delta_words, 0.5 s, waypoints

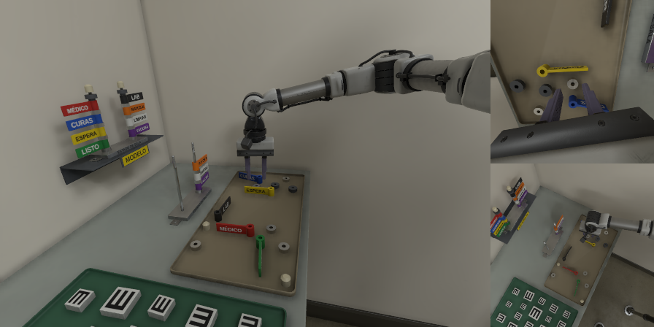R 19 329 695, 0 100 0, -100 0 9, 38. Camera 381, -2 38 92, 100 5 0

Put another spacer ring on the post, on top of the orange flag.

R left 1 down 35
